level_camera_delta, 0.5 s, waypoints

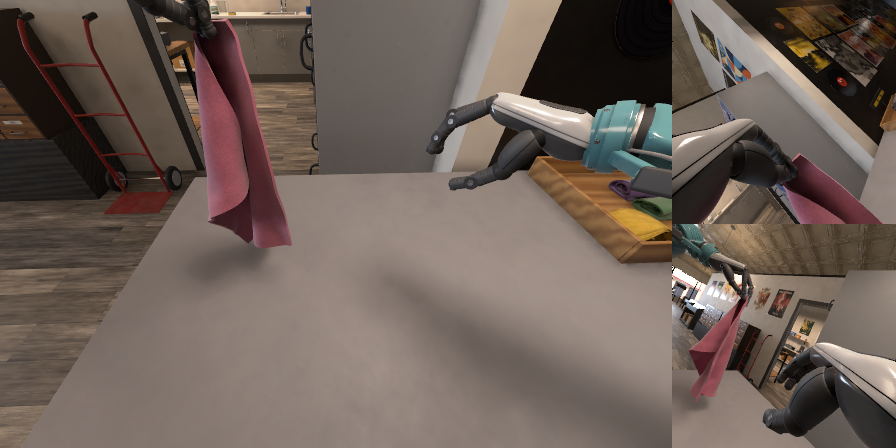R 150 179 310, -58 77 26, -41 -55 73, 40, tips 15 20 124, 21 74 125, 5 75 125. L -144 35 356, 36 75 55, -41 66 -63, 0, tips 11 -46 124, 21 -44 123, 1 -52 126. Base. Head 0 43. Camera 1285, 0 68 73, 100 0 0

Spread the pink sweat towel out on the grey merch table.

R499484478501487506501t500500500i500500500m500500500 L520464466505504496500t507470484i498516491m504513493 B500500500
